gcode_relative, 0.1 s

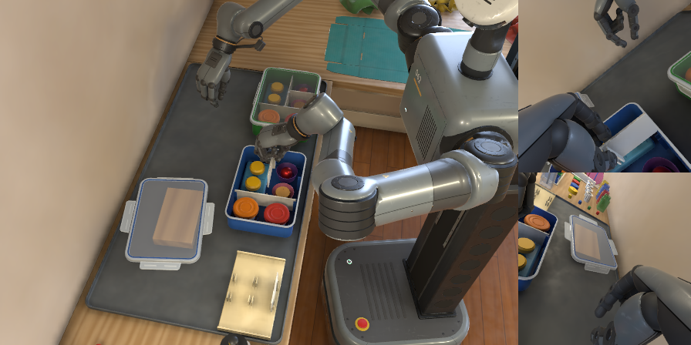R 582 -272 143, 0 0 -100, 66 75 0, 4, tips 17 32 124, 25 60 125, 6 44 75, -13 40 67. L 445 -74 120, 1 -1 -100, -96 27 -1, 5, tips 17 -36 123, 24 -57 125, 6 -57 124, -13 -42 56. Camera 549 785 1126, -5 -63 -78, -100 7 0

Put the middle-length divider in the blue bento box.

T1 G91 G1 X0.0 Y0.0 Z0.0 A0.0 B0.0 C0.0 S3.3
T2 G91 G1 X1.4 Y1.6 Z-5.5 A-0.3 B-1.0 C-0.7 S0.0
